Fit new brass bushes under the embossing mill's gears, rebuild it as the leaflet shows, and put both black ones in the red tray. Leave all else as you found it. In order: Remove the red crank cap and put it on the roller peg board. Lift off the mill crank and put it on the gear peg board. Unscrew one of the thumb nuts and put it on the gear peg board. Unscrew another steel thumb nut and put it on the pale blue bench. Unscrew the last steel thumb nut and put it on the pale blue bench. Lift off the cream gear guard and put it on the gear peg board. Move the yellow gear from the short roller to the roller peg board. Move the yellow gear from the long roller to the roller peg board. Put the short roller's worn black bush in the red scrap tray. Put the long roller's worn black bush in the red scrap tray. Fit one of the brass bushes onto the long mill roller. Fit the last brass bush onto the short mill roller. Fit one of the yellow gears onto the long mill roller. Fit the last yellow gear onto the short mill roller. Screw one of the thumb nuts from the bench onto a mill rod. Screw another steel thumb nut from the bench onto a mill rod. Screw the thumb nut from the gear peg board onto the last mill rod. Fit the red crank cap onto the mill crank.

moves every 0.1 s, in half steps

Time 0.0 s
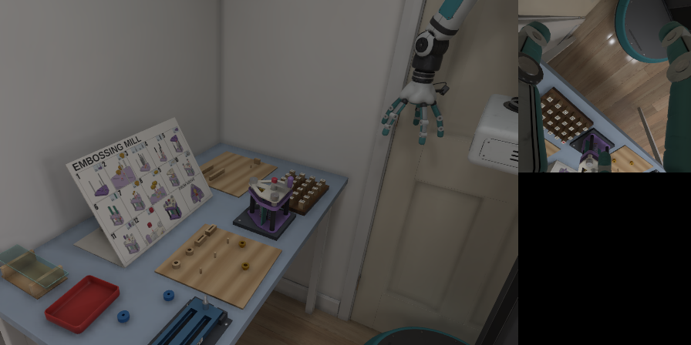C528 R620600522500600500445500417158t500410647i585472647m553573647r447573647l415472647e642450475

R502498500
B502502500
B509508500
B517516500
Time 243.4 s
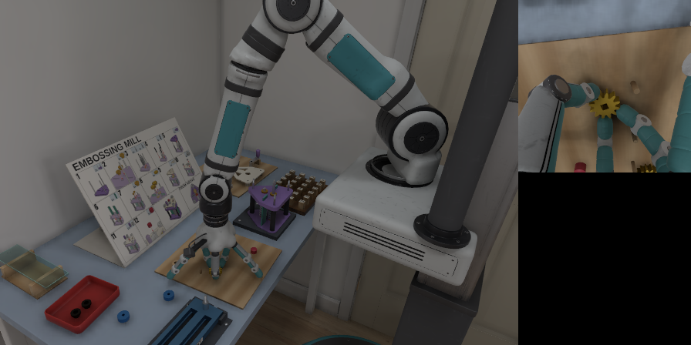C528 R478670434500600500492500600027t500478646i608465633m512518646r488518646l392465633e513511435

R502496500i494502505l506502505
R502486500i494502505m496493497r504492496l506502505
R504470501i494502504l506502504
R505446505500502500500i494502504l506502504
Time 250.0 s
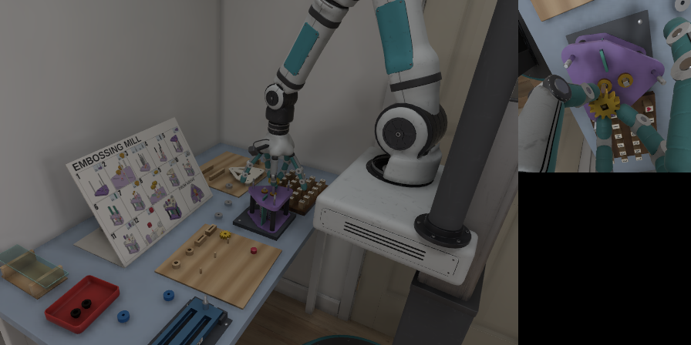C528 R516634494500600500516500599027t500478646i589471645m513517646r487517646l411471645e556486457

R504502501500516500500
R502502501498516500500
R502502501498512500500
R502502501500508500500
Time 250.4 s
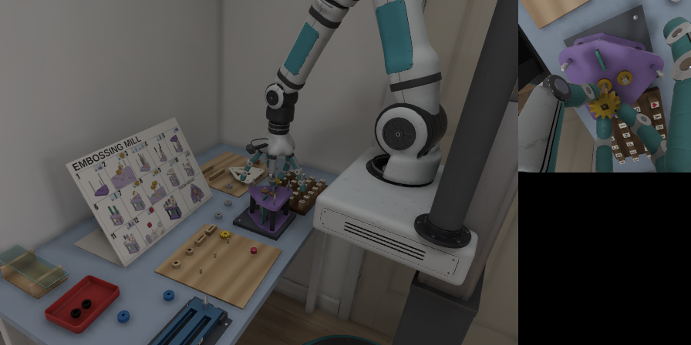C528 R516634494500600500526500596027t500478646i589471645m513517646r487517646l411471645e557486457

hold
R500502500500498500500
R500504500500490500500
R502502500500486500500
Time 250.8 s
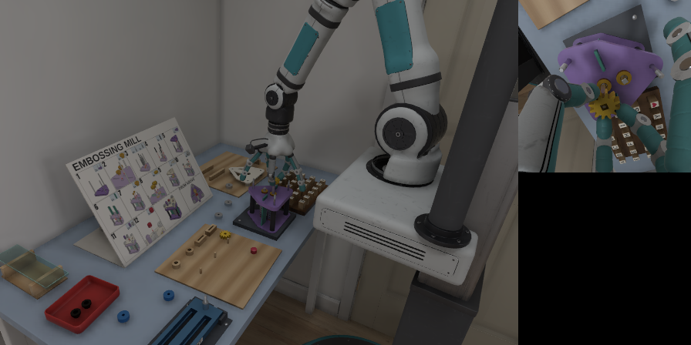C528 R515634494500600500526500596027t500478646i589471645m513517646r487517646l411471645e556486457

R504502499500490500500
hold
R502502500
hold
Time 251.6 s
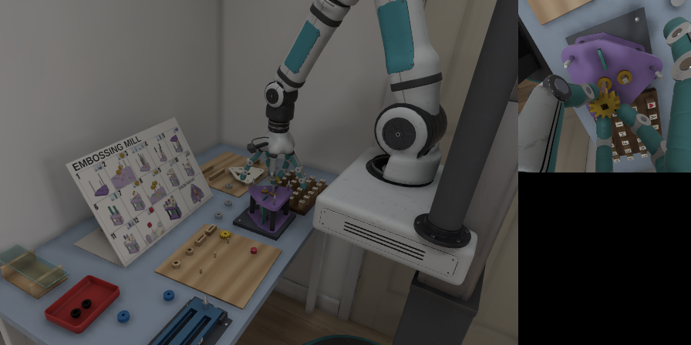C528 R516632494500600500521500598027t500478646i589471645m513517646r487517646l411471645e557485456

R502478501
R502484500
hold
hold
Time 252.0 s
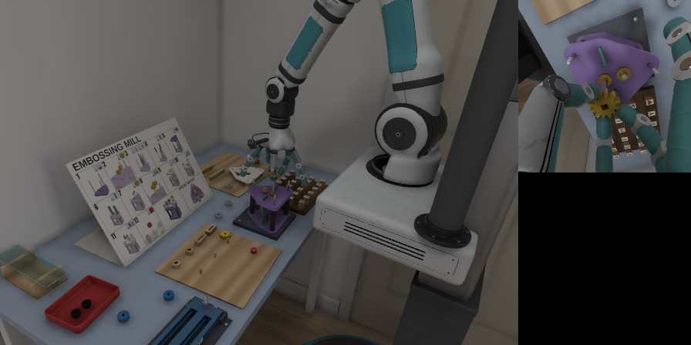C528 R516630494500600500521500598027t500478646i589471645m513517646r487517646l411471645e560484454

R502500501500498500500
R502502501500488500500
R502506500500476500500
R502508500500478500500
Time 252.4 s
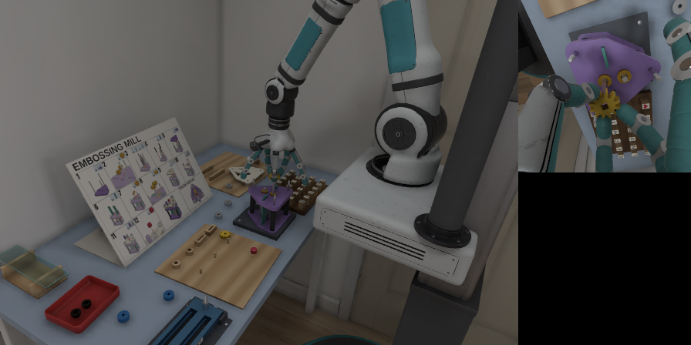C528 R516631494500600500509500600027t500478646i589471645m513517646r487517646l411471645e559485455

R502510500498488500500
R502510501
R502510501500500500500
R502508500
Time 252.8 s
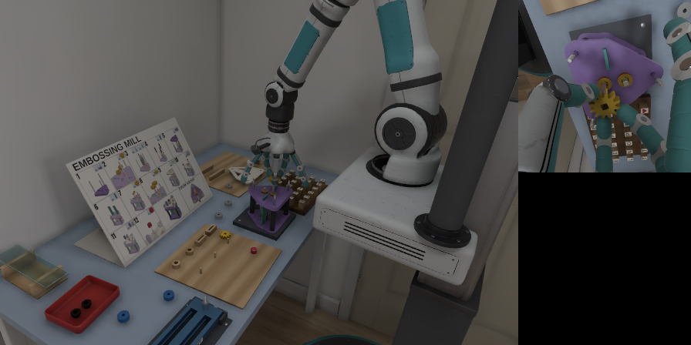C528 R516633494500600500506500600027t500478646i589471645m513517646r487517646l411471645e557485457

R502506500
R502506500
R502504500
R502504500
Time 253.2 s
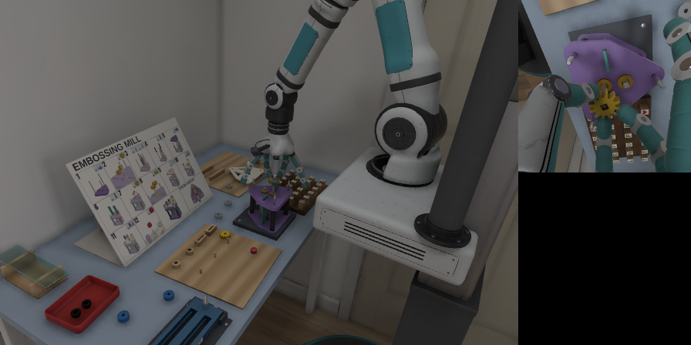C528 R515634494500600500506500600027t500478646i589471645m513517646r487517646l411471645e556486457

R502508500
R502498500
hold
hold
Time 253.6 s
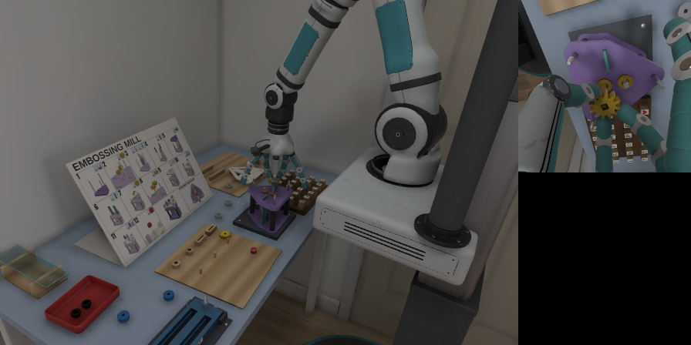C528 R515634494500600500506500600027t500478646i589471645m513517646r487517646l411471645e556486457

hold
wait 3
R504502501
R504504501
R502508500
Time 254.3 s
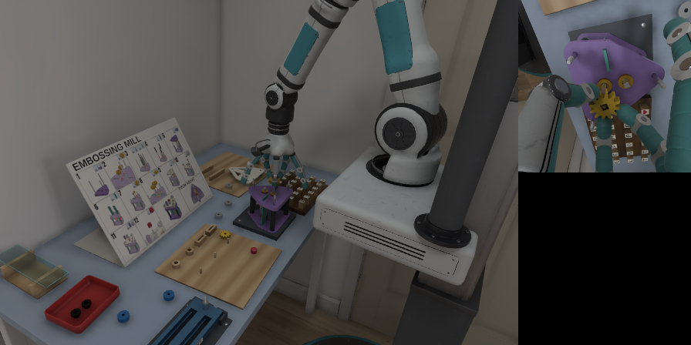C528 R516634494500600500506500600027t500478646i589471645m513517646r487517646l411471645e556486458

R502510500500502500500
R502498500500500500500
hold
hold
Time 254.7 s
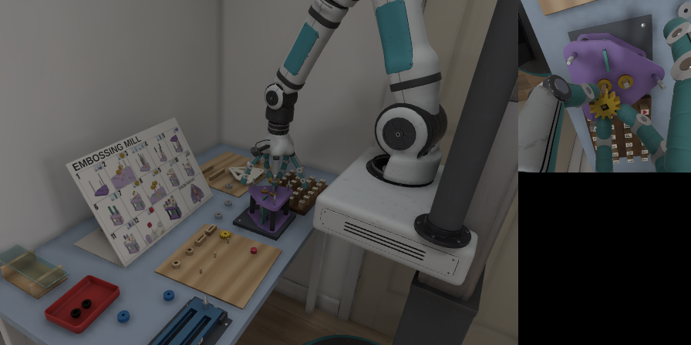C528 R516634494500600500506500600027t500478646i589471645m513517646r487517646l411471645e556486457

hold
hold
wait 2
R500500500500494500500
R500502498500488500500
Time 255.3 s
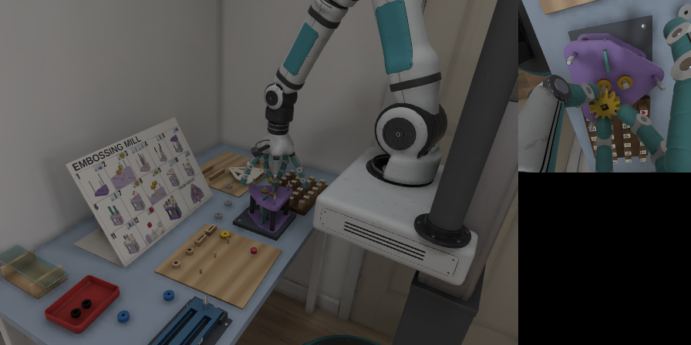C528 R515634494500600500505500600027t500478646i589471645m513517646r487517646l411471645e556486457

R501502498500488500500
hold
R506502499
R506502499500504500500
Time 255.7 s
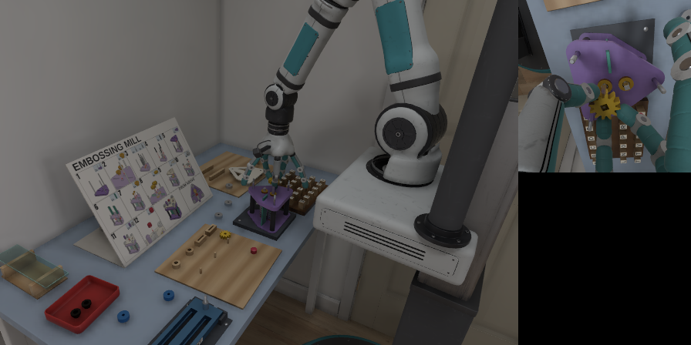C528 R515634494500600500499500600027t500478646i589471645m513517646r487517646l411471645e556486457

R506502500500512500500
R504502501498516500500
R504502501498516500500
R503502503500516500500
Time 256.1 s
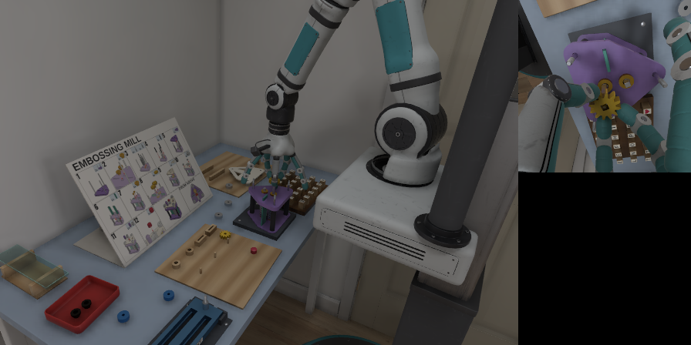C528 R516634494500600500509500600027t500478646i589471645m513517646r487517646l411471645e556486457

R503502503500512500500t499510495m495494496
R500502502500506500500
R500502502500500500500
R500502500500494500500
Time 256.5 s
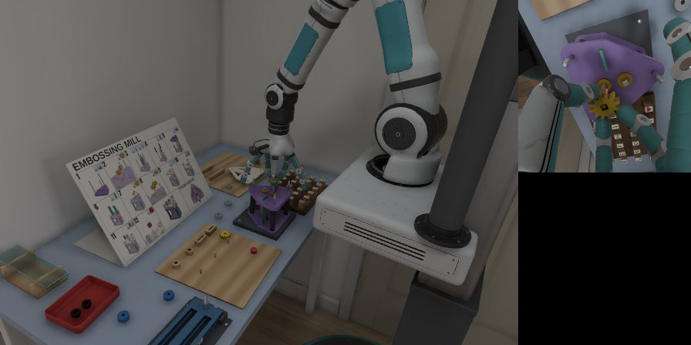C528 R516635494500600500514500599027t500478646i589471645m512517646r487517646l411471645e556486458

R501502498500488500500
R501500498500488500500
R502498500500492500500
R502498500
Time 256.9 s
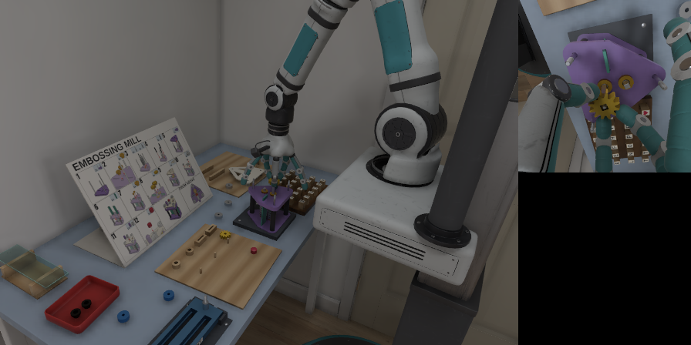C528 R516635494500600500507500600027t500478646i589471645m512517646r486517646l411471645e556486458

hold
hold
R502492500
R502486500t499511495m498493497
R502480500
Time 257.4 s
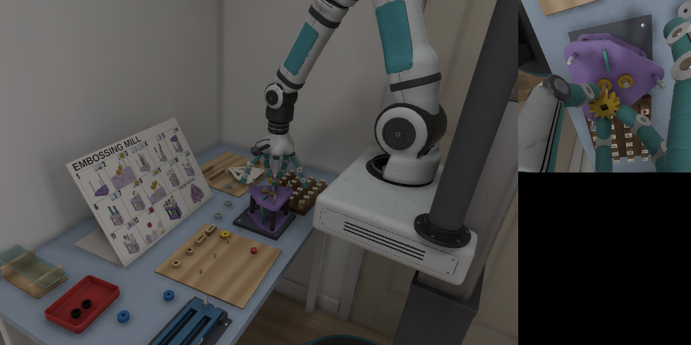C528 R516634494500600500507500600027t500478646i589471645m512517646r486517646l411471645e557486457

R502480501
R502480501
R502484500
R502490500
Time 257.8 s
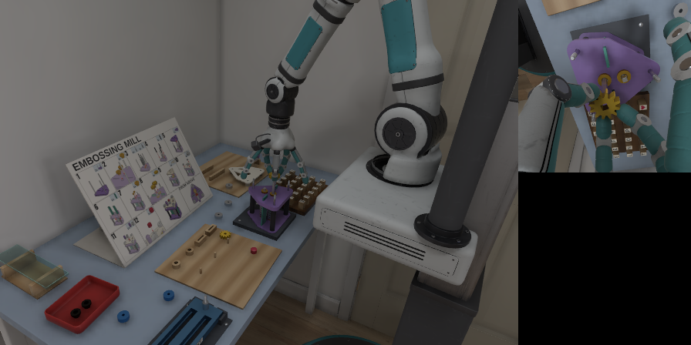C528 R516630494500600500507500600027t500478646i589471645m513517646r487517646l411471645e560484454

hold
hold
hold
R502500501500508500500
R502502500500522500500
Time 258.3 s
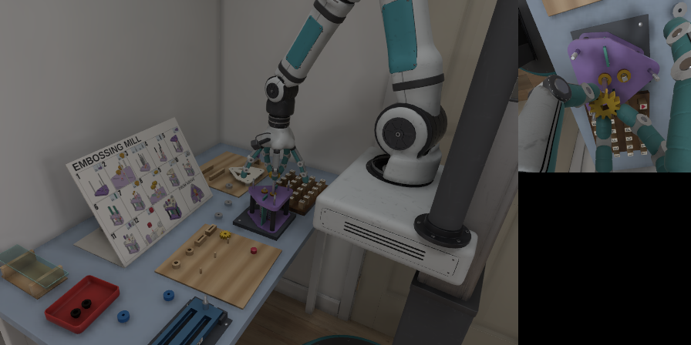C528 R516629494500600500507500600027t500478646i589471645m513517646r487517646l411471645e560484454

R502504500500532500500t499511495m496494497r505492496
R502506500500534500500
R502506501500528502500
R502506500500518502500
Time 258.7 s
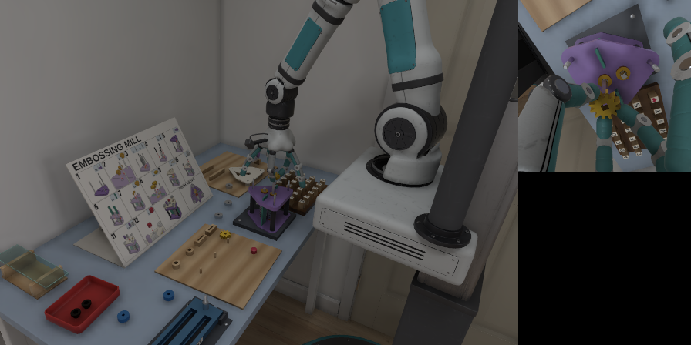C528 R516631494500600500532500595027t500478646i589471645m513517646r487517646l411471645e559485455

R502508500500510500500
R502510500
R502508501
R502506500
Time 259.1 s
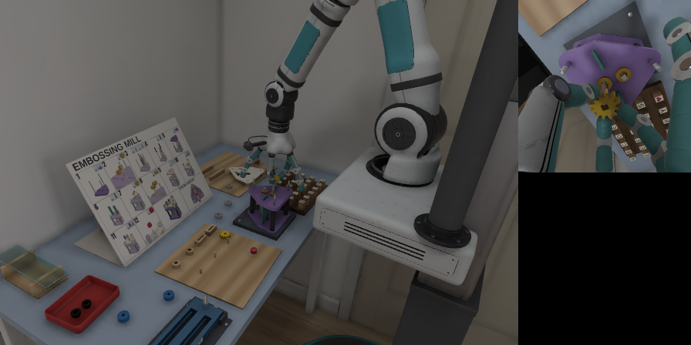C528 R516633494500600500536500593027t500478646i589471645m513517646r487517646l411471645e557485456

R502506500
R502506500
R502504501
R502504501
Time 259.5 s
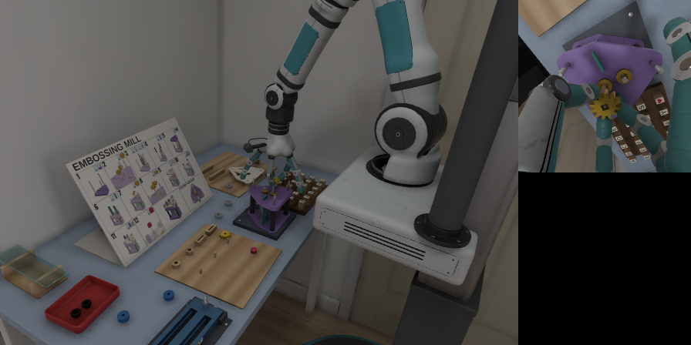C528 R516634494500600500536500593027t500478646i589471645m513517646r487517646l411471645e556486457

R504506499
R504508499500498500500
R502498500500500500500
hold
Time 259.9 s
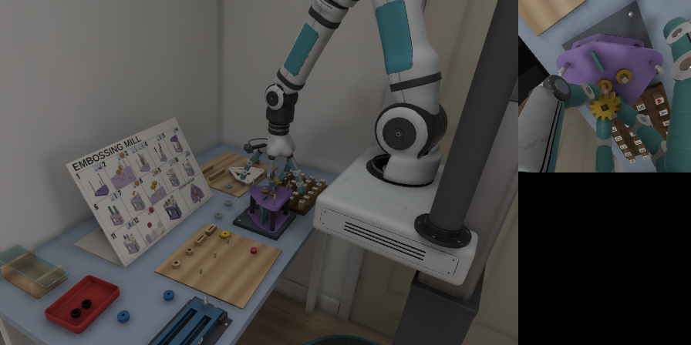C528 R516634494500600500536500593027t500478646i589471645m513517646r487517646l411471645e556486457

hold
hold
hold
hold
hold
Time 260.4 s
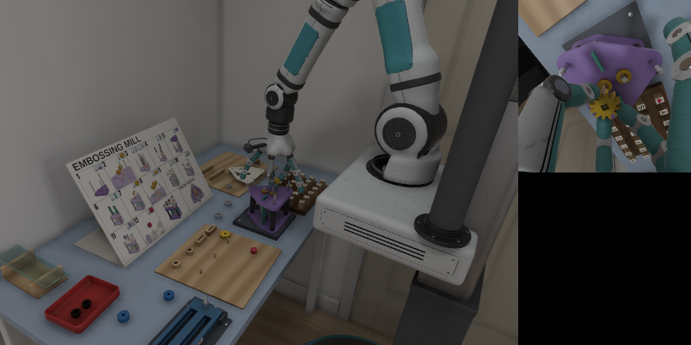C528 R516634494500600500536500593027t500478646i589471645m513517646r487517646l411471645e556486457

R502502500
R502506500
R502510500500498500500
R502498500500500500500
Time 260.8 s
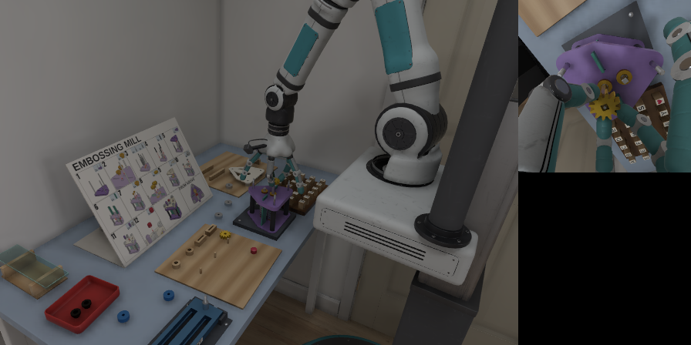C528 R516635494500600500535500594027t500478646i589471645m513517646r487517646l411471645e556486458

R502496501500500500500
Rt499510495m497494497r506491495
hold
R502498500
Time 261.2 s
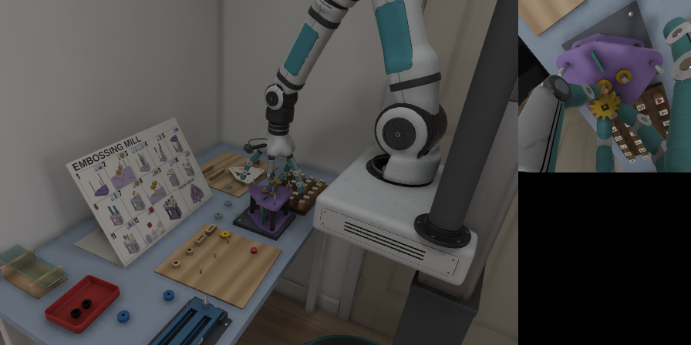C528 R516635494500600500535500594027t500478646i589471645m513517646r487517647l411471645e556486458

hold
hold
R502500500500494500500
R500502500500486500500
R500504498500486500500
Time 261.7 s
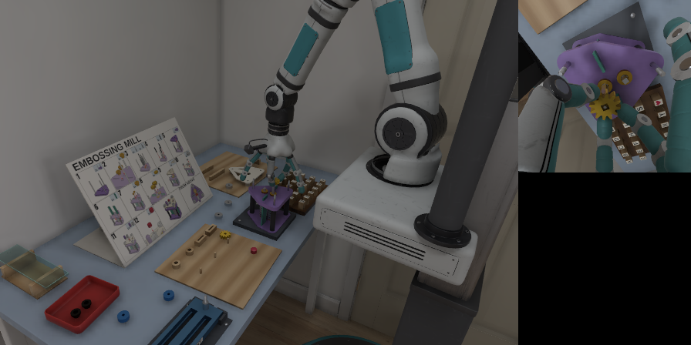C528 R515635494500600500530500595027t500478646i589471645m513517646r487518647l411471645e556486458

R501504498500492500500
hold
R504500499500502502500
R506500500500508502500
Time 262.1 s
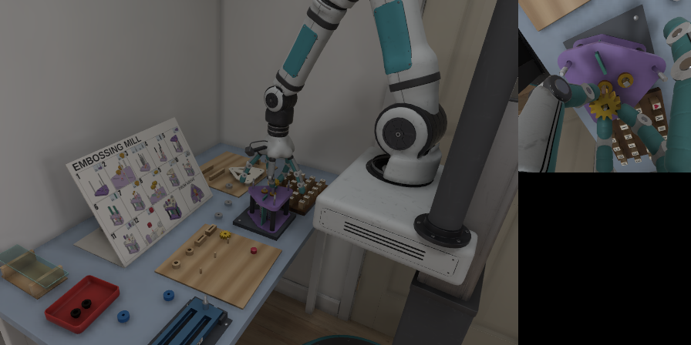C528 R515636494500600500528500596027t500478646i589471645m513517646r487518647l411471645e556486458

R506502500500514500500
R504502501500516500500
R503500503500516500500
R503500503500514500500t499510495m495495497
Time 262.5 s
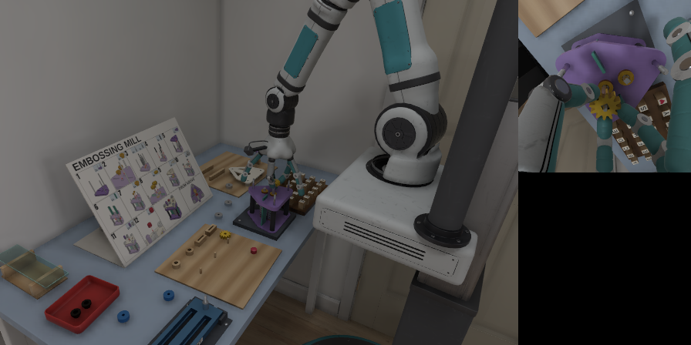C528 R516636494500600500537500593027t500478646i589471645m514517646r487518646l411471645e555486458

R501502504500510500500
R499502502
R498500500500496500500
R500500500500490500500
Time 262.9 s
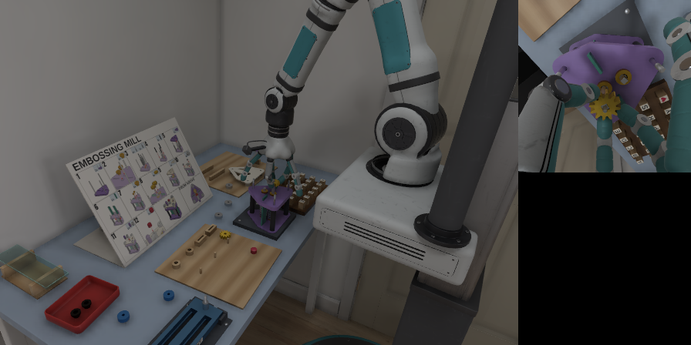C528 R516637494500600500541500591027t500478646i589471645m513518646r487518647l411471645e555487459

R503502497500486500500
R503502497500490500500
hold
hold
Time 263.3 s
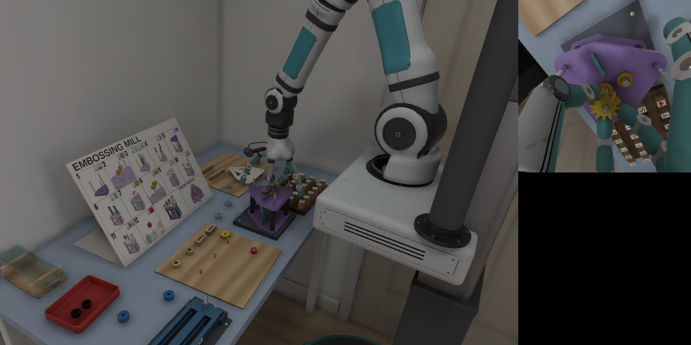C528 R516637494500600500535500594027t500478646i589471645m513518646r487518647l411471645e554487459

hold
R502502500500496500500
R502506500500492500500
R502508500498490500500
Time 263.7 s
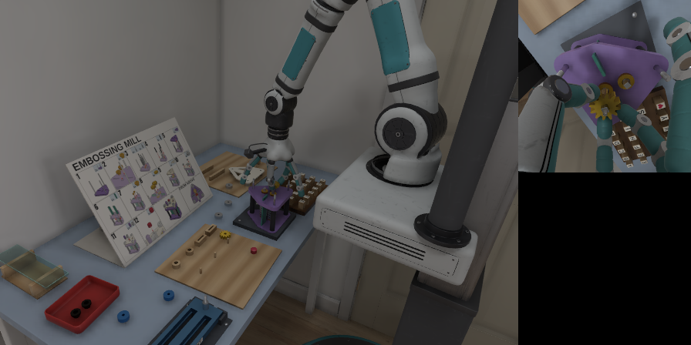C528 R516638494500600500531500595027t500478646i589471645m513518646r487518647l411471645e554487460

R502508501499490502500
R502510501500490502500
R502510500500488500500
R502510500500490500500
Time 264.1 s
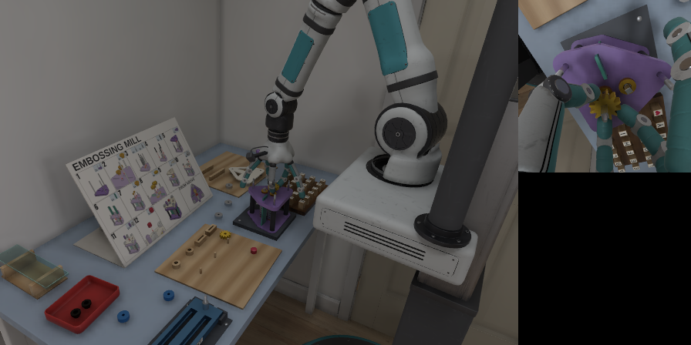C528 R516640494500600500523501597027t500478646i589471645m513518646r487518647l411471645e552488461

R502510500t499510495m497494497r505490494
R502510500500498500500
R502510500
R502510500
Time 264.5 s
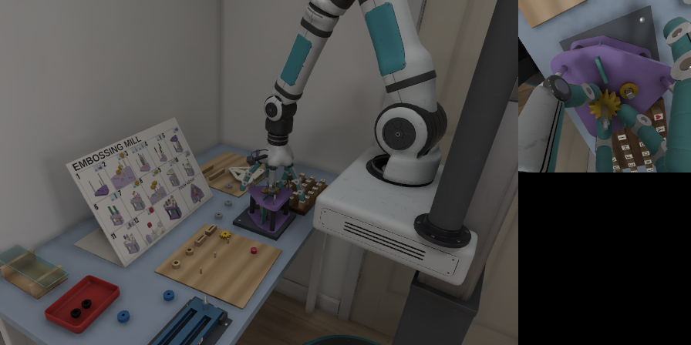C528 R516643494500600500522501598027t500478646i589471645m513518646r487517646l411471645e551489463

R502510500
R502506500
hold
hold
hold
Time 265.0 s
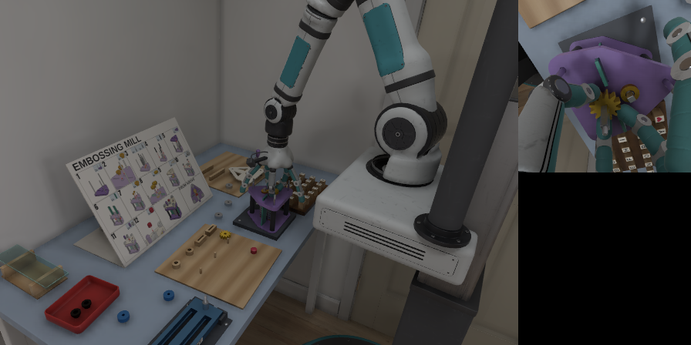C528 R516644494500600500522500598027t500478646i589471645m513518646r487517646l411471645e550490464

Rt499506497m497496498r504494496
Rt500501499m499499499r501498499
Rt500499500m500501500r499500500
Rm501501500r500501500
Rr500501500
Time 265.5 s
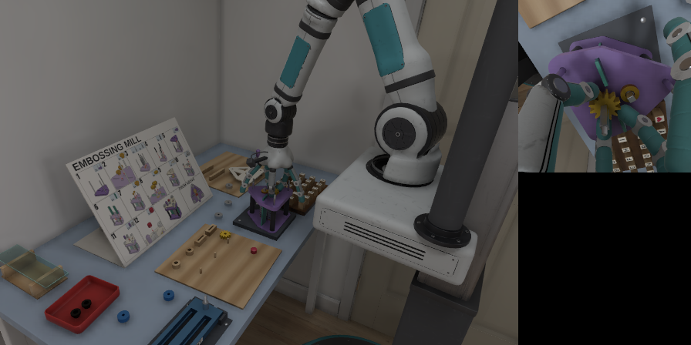C528 R516644494500600500522500598030t500477646i589471645m513519646r486518646l411471645e550490464

Rt500499500m501501500r500501500
Rt500496500i502499499m503503500r498503500l498499499
hold
Rt500498500i503499499m502502500r498502500l497499499
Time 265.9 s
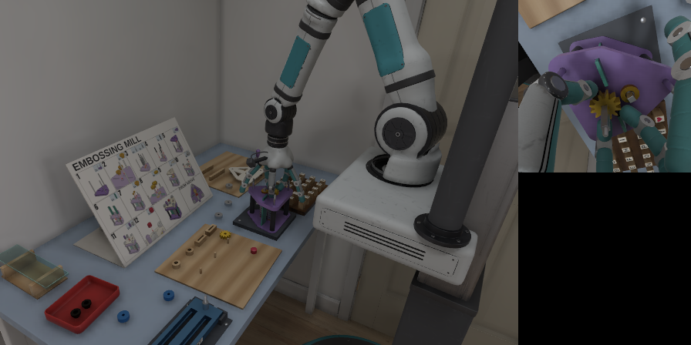C528 R516644494500600500522500598036t500474646i590471644m516521646r485521646l410471645e550490464

Rt500499500i511497494l488496493
R502496501i513496492l484495490
R502484501i513496492l485495489
R502466500i511496492
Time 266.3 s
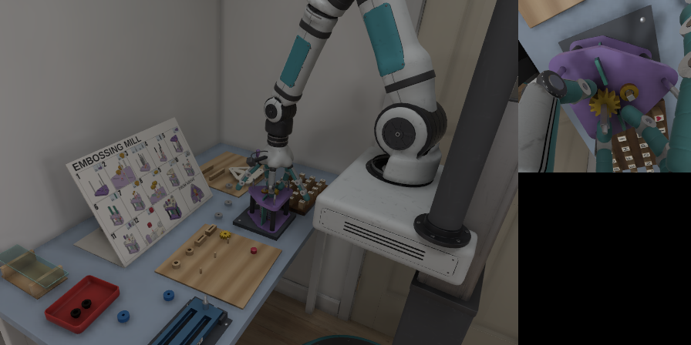C528 R516643494500600500522500598039t500473646i603467637m516522646r484522647l394466635e550490463

R501442498500502500500t500499500i509497493
R497430495500506500500t500498500i506498495m501502500r499502500l492497493
R480436486500508500500
R461454475500508500500
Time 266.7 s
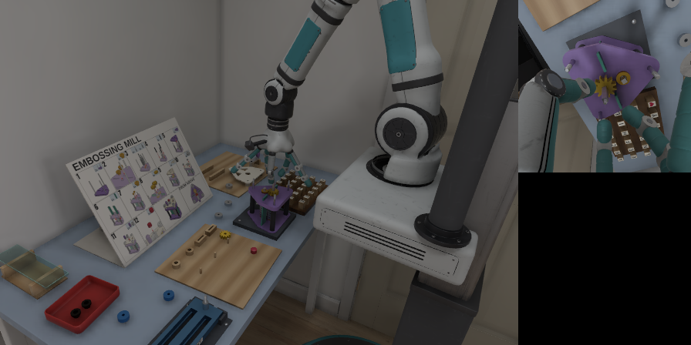C528 R514630492499600500525500597041t500471646i612464630m517523646r483523646l390464632e559484454

R436476460500510500500i501500499l497499497
R422498451498512500500
R417514449498514500500
R420528452500516500500l498499498
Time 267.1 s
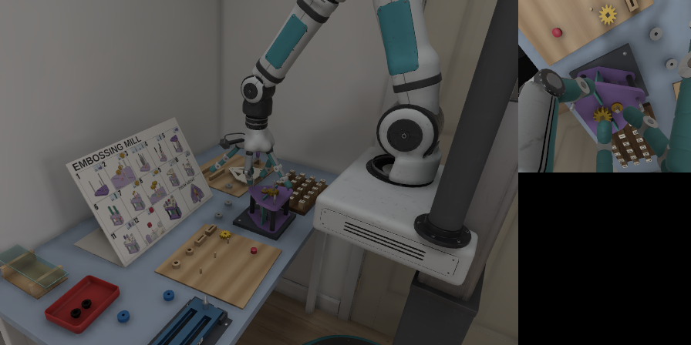C528 R498628483500600500534500594043t500471646i612464630m517524646r483524647l389464631e553486451

R432542457500514500500i502499498
R444558465499512502500
R456574472499512502500l499500499
R468584479499512502500i500500499
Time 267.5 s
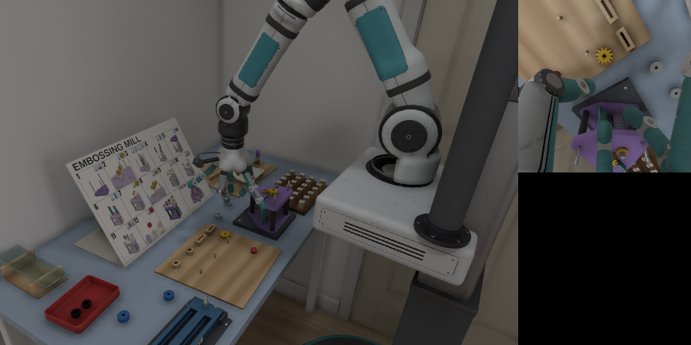C528 R485638475501600500542500591043t500471646i613463629m517524646r483524647l387463629e537493453

R482586486499512502500
R492576494500510502500
R498554499
R502532500500502502500i502499498
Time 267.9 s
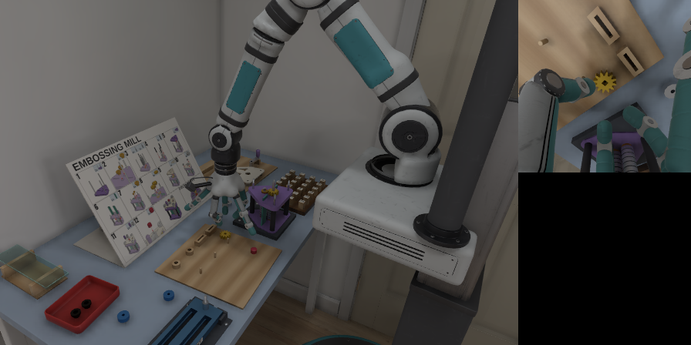C528 R481656473501600500549500587043t500471646i609465633m517524646r483524647l389464631e524503456

Ri502499498
R502502501
Ri504499496
hold
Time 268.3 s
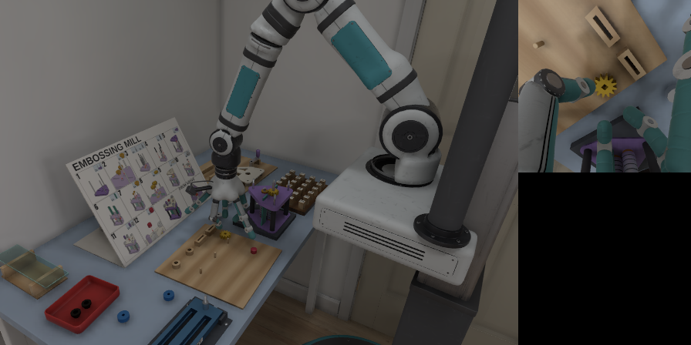C528 R481659473500600500550500587043t500471646i609465633m517524646r483524647l389464631e523504457

R502502500i503499498
R502512500
R502526500i504499496
R504540501
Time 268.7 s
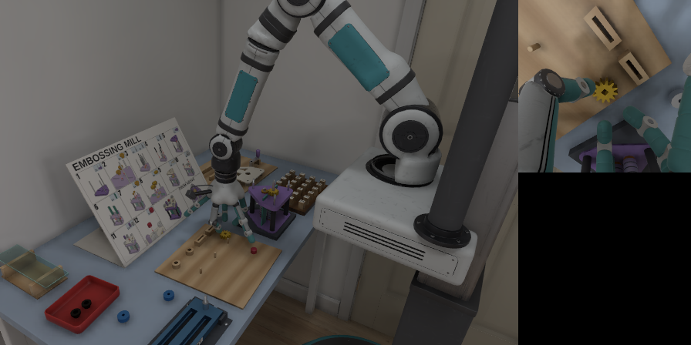C528 R481663472500600500550500587043t500471646i611464630m517524646r483524647l389464631e521507458

R504544501t500502500m499498500r501498500
R502534500t500504500m498496500r503496500
R502520500
Rt500504500m497496500r503496500
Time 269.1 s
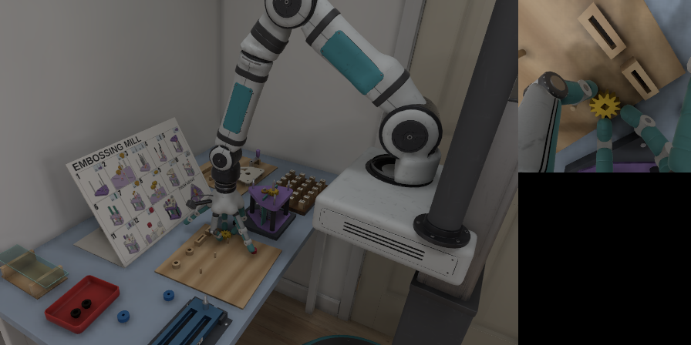C528 R481670472500600500550500587036t500474646i613464629m516521646r485521647l389464631e516512459

Rt500504500m497496500r503496500
R502498501t500504500m497496500r503496500
Rt500500501m497496500r503496500
Rt500503498i499500501m498498498r502498498
Rt500507496i496501504m497496497r504495496l501500501
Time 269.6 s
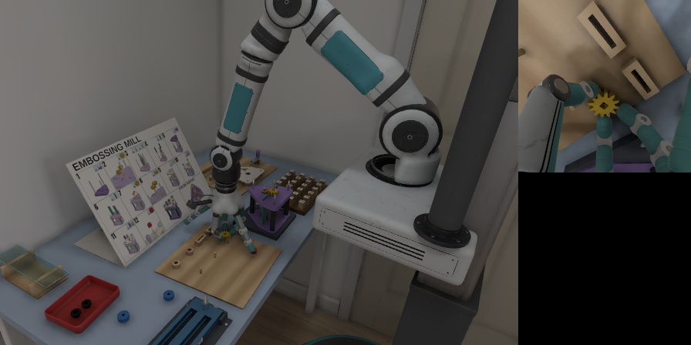C528 R481670473500600500549500587029t500476647i613464629m513518647r487518647l389464631e516512459

R502500500t500512494i494502505m495493495r505493495l504502504
Ri494502505l507502506
R502494500i494502505r504492496l508503506
R502480501i494502505l507502505
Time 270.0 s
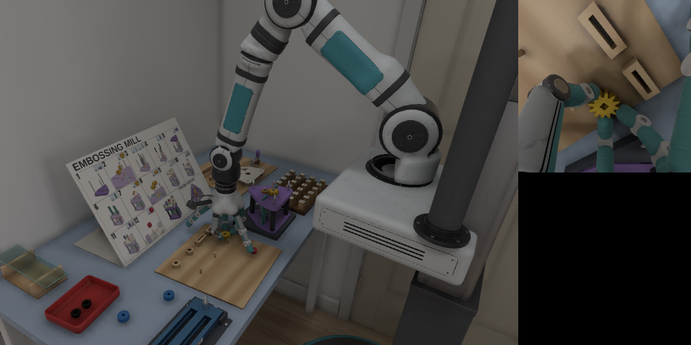C528 R481670472500600500549500587027t500478646i606466635m512518646r488518646l395466636e516512459

R504460501i494502505
R507430504i494502504m497493496r503492496l506502504
R510408508500502500500i494502504l506502504
R518398516
